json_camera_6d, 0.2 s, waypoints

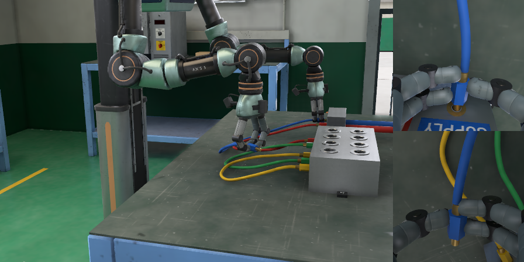R 137 49 1200, 3 97 24, 66 -20 73, 8, tips 0 -16 130, 12 7 128, -12 11 130. L 438 -34 1694, 13 97 21, 22 -23 95, 8, tips 0 16 130, 12 -5 132, -12 -13 131. Base. Camera 1256, -2 -97 -24
{"right": {"position": [0.137, 0.049, 1.200], "rotation": [-0.752, -0.140, 0.645, 0.659, -0.199, 0.725], "gripper": 0.008, "thumb": [0.000, -0.016, 0.130], "index": [0.012, 0.007, 0.128], "middle": [-0.012, 0.011, 0.130]}, "left": {"position": [0.438, -0.034, 1.694], "rotation": [-0.966, 0.072, 0.248, 0.225, -0.235, 0.946], "gripper": 0.008, "thumb": [0.000, 0.016, 0.130], "index": [0.012, -0.005, 0.132], "middle": [-0.012, -0.013, 0.131]}, "base": [0.000, 0.000, 0.000]}

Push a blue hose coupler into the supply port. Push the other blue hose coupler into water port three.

{"right": {"position": [0.138, 0.049, 1.200], "rotation": [-0.752, -0.141, 0.644, 0.659, -0.199, 0.725], "gripper": 0.000, "thumb": [0.000, -0.003, 0.121], "index": [0.012, 0.000, 0.124], "middle": [-0.012, 0.000, 0.125]}, "left": {"position": [0.445, -0.034, 1.692], "rotation": [-0.967, 0.070, 0.247, 0.224, -0.236, 0.946], "gripper": 0.000, "thumb": [0.000, 0.012, 0.127], "index": [0.012, 0.000, 0.129], "middle": [-0.012, -0.010, 0.130]}, "base": [0.000, 0.000, 0.000]}
